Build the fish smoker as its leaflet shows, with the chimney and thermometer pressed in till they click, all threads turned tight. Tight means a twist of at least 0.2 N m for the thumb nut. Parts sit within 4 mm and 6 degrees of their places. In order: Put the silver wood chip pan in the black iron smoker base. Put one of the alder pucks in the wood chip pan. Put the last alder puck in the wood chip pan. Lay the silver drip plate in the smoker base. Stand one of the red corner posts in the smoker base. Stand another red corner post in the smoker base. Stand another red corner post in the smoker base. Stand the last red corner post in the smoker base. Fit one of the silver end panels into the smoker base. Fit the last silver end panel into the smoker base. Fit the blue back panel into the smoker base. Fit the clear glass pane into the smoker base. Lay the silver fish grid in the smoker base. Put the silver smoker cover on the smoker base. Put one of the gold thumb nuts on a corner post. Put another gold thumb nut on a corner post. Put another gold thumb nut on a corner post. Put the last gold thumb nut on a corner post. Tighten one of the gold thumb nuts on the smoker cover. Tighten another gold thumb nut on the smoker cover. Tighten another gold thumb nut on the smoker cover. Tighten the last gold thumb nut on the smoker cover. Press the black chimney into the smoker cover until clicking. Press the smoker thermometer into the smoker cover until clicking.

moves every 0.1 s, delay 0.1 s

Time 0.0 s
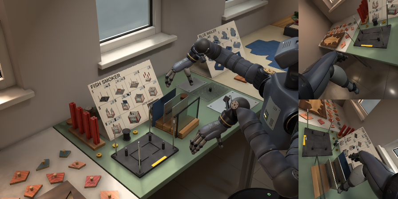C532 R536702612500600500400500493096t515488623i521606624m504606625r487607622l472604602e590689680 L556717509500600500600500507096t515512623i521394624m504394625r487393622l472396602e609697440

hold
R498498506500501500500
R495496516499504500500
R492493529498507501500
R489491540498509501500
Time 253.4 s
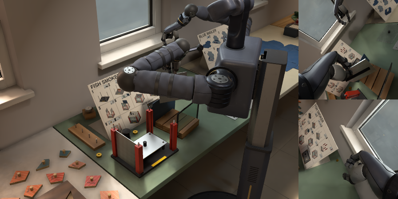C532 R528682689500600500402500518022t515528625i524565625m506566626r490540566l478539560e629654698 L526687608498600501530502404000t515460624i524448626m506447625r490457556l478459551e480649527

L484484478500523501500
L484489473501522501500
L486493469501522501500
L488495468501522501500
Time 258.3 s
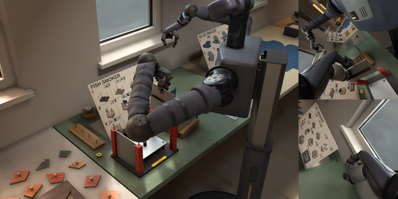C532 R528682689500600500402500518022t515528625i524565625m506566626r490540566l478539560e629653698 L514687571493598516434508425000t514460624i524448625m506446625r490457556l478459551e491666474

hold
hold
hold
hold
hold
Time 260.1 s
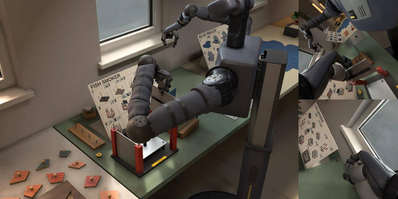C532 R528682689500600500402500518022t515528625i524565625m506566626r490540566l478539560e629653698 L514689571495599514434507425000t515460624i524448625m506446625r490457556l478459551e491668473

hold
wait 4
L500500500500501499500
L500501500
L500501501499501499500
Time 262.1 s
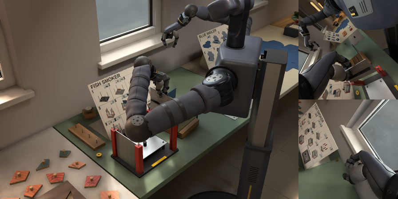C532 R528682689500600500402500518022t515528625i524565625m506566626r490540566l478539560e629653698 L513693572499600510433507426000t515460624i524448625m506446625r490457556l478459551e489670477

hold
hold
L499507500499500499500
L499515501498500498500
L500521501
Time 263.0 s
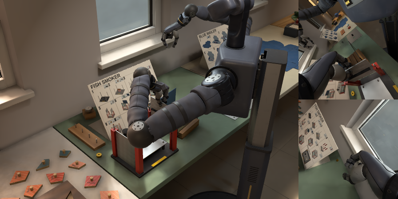C532 R528682689500600500402500518022t515528625i524565625m506566626r490540566l478539560e629653698 L512708573501600508433507426000t515460624i524448626m506446625r490457556l478459551e491676476

L500536500
L500529500
L500522499
L500515500
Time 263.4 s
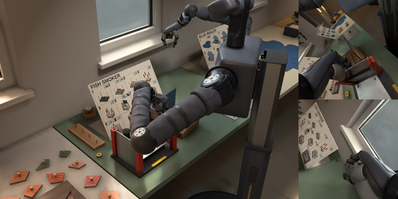C532 R528682689500600500402500518022t515528625i524565625m506566626r490540566l478539560e629653698 L512722573501600508433507426000t515460624i524448626m506446625r490457556l478459551e494681475

L501511500
L501505500
hold
hold
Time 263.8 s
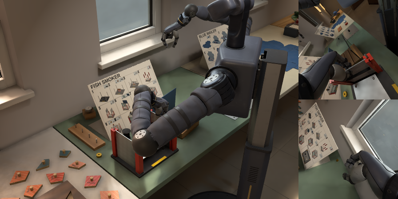C532 R528682689500600500402500518022t515528625i524565625m506566626r490540566l478539560e629653698 L512726573501600508433506426000t515460624i524448626m506446625r490457556l478459551e495684475

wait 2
L500500500t501492497i499504498m500503498
Lt499500500i500501500m500501500
Lt500502500i500499500m500499500
Lt500503500i500497500m500497500
Lt501503500i500495500m500496500
Lt500507500i500490500m500492500r500501502l500501501
Lt500508500i499489500m500491500r500504503l501502505
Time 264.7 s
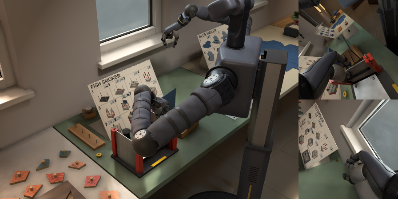C532 R528682689500600500402500518022t515528625i524565625m506566626r490540566l478539560e629653698 L512726573501600508433507426005t515464624i525445626m507443625r490457556l478459551e495684475

Lt500507500r500502506l500501504
Lr500501504l500501503
Li500499500r500500503l500500502
Lr500500502
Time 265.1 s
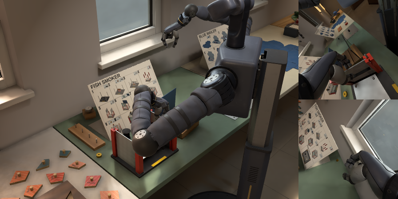C532 R528682689500600500402500518022t515528625i524565625m506566626r490540566l478539560e629653698 L512726573501600508433507426022t515472624i524434626m507435625r490460561l478460555e495684475

Lr500500502l501500502
Lr500500502
L500499500r500500502l500500502
Lr500500502l500500502
Lr500500502
L500499500
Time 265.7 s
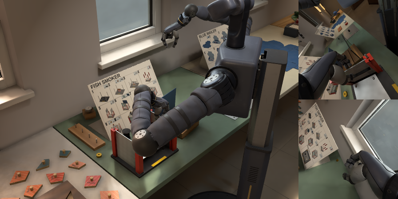C532 R528682689500600500402500518022t515528625i524565625m506566626r490540566l478539560e629653698 L512726573501600508433507426023t515472624i524434626m507434625r490460565l478461559e495683475

L500497500
L500493499
L500489499
L500487500
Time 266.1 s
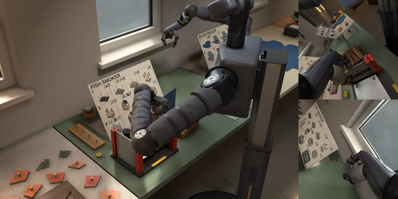C532 R528682689500600500402500518022t515528625i524565625m506566626r490540566l478539560e629653698 L512724573501600508433507426023t515472624i524434626m507434625r490460566l478461559e495683475

L500486500
L500489500
L500494500
hold
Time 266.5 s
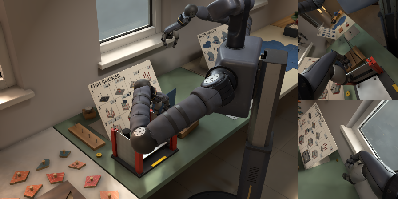C532 R528682689500600500402500518022t515528625i524565625m506566626r490540566l478539560e629653698 L512719573501600508433506426023t515472624i524434626m507434625r490460566l478461559e494681475

hold
hold
L500494502499498500500t500502500i500498500m500498500
L500487505499496500500
L501487510499492500500
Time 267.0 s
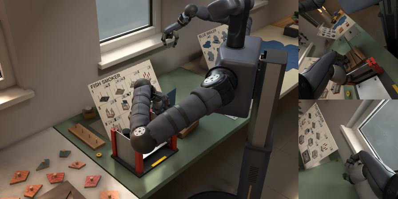C532 R528682689500600500402500518022t515528625i524565625m506566626r490540566l478539560e629653698 L512718573501600508434506425024t515473624i524434626m507434625r490460566l478461559e493680475

L501492516499487499500
L501496521498482499500
L501498525498479499500
L501500526499478499500e492500519
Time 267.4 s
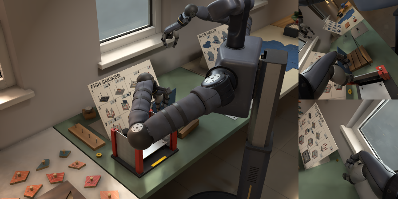C532 R528682689500600500402500518022t515528625i524565625m506566626r490540566l478539560e629653698 L513714580501600505449505414027t515474624i524432626m507433625r490460566l478461559e490680480

L501500525499477499500
L501500524499477499500
L501499524500477500500
L501499524501476500500
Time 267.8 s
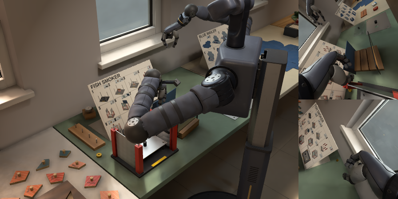C532 R528682689500600500402500518022t515528625i524565625m506566626r490540566l478539560e629653698 L513714591501600503480503402027t515474624i524432626m507433625r490460566l478461559e487681490

L501498524501475500500
L501497525500473500500
L502498527500472500500
L504500529501471501500
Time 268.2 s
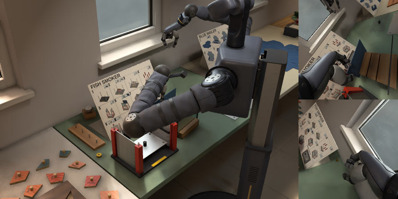C532 R528682689500600500402500518022t515528625i524565625m506566626r490540566l478539560e629653697 L513713601500600504518504402027t515474624i524432626m507433625r490460566l478461559e485685504

L506502529501471501500
L507504527500473501500
L508506525500476501500
L508507522500480500500
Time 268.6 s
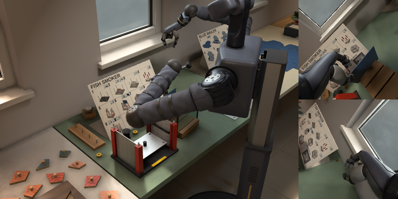C532 R528682689500600500402500518022t515528625i524565625m506566626r490540566l478539560e629653698 L515714614498600504557505418027t515474624i524432626m507433625r490460566l478461559e487690526

L507507518500484500500e511503533
L505506513500489500500
L503503509500493500500
hold
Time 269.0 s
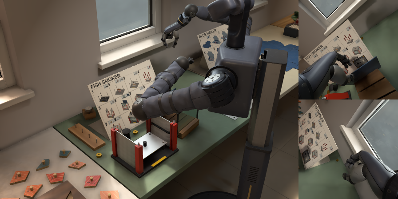C532 R528682689500600500402500518022t515528625i524565625m506566626r490540566l478539560e629653698 L518716622497600504575505434027t515474624i524432626m507433625r490460566l478461559e492692541

L500501500500499501500
hold
L500500500500500500500
hold
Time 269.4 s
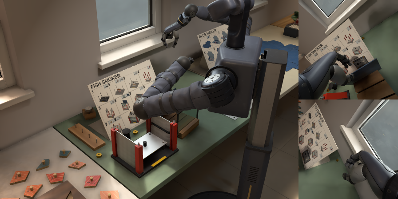C532 R528682689500600500402500518022t515528625i524565625m506566626r490540566l478539560e629653698 L518717623496600504577505437027t515474624i524432626m507433625r490460566l478461559e493692542

hold
hold
L501506499t500497500i500502500m500501500
L501513499t501492498i500504499m500503499r500500499
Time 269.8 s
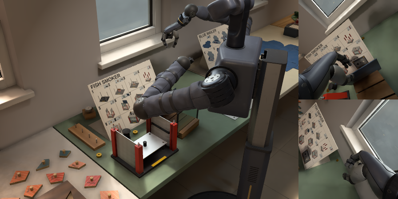C532 R528682689500600500402500518022t515528625i524565625m506566626r490540566l478539560e629653698 L518717623496600504577505437027t515474624i524432626m507433625r490460566l478461559e493692542

L500516499t500498500i500501500m500501500r500500501
L500516499t500493498i499503499m500503499r500500499l501500499
L500515499t500501501i500501501m500502501r500500501l501500500
L500513499t500498500i500502500m500502500r500500499
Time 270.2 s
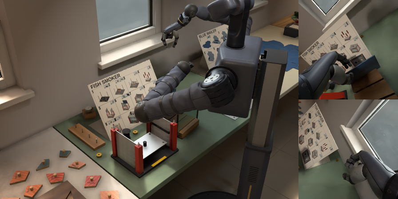C532 R528682689500600500402500518022t515528625i524565625m506566626r490540566l478539560e629653698 L518724623496600504577505437018t515468623i523435625m507435625r490460565l479461559e494695541

L500508500t500503501r500500501l500500501
L500502500
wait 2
Lt500496500i500503500m500503500
Li500504500m500504500
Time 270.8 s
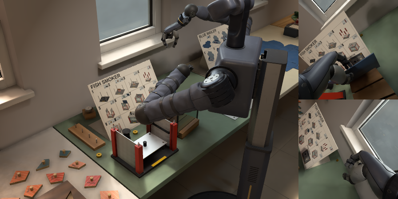C532 R528682689500600500402500518022t515528625i524565625m506566626r490540566l478539560e629653698 L518727623496600504577505437019t515470624i524437625m507437625r490460566l479461560e495697540

Lt500496500i500504500m500504500
Lt500496500i500504500m500504500
Lt500496500i500504500m500504500
Lt500496500i500505500m500504500
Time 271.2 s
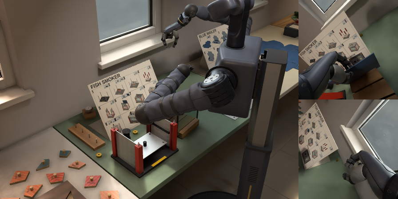C532 R528682689500600500402500518022t515528625i524565625m506566626r490540566l478539560e629653698 L518727623496600504577505437010t515466624i524441625m507441625r490460566l479461560e495697540

Lt500496500i500505500m500504500
Lt500496500i500505500m500504500
Lt500498500i500504500m500505500
Lt500496498i499502499m500501499r500500499
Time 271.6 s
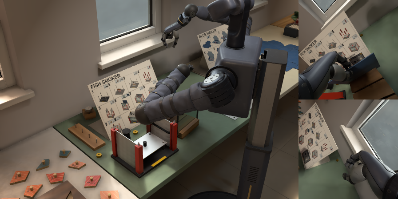C532 R528682689500600500402500518022t515528625i524565625m506566626r490540566l478539560e629653698 L518727623496600504577505437001t515462625i524446626m507446625r490460566l479461560e495697540

Lt501490496i499504498m499503498r500500497l500500498
Lt502484494i498506497m499504497
Li498507497m499506497r500500497l501500497
L500498500r500500497
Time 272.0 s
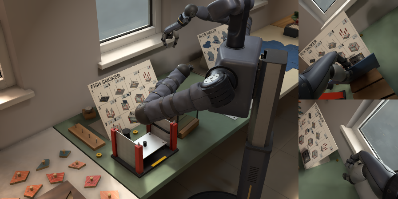C532 R528682689500600500402500518022t515528625i524565625m506566626r490540566l478539560e629653698 L518727623496600504577505437000t515461624i524447625m506447625r490460564l479461558e495697540

L500489500t501486495i498508497r500500497l501499498
L500479500r500500497l500500498
L500474500r500500497l500500498e496487508
L499474498e494486505
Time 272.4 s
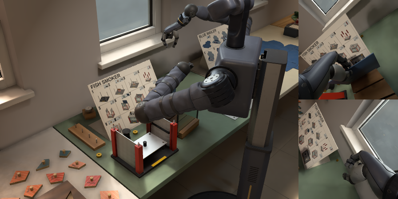C532 R528682689500600500402500518022t515528625i524565625m506566626r490540566l478539560e629653698 L518722623496600504577505437000t515460624i523447625m506447625r490460561l479460555e494695541

L493475493501503500500i499508497r500499497l500499498
L486476488502507500500
L476474479503510500500
L468470471504512500500r499499499l500499498
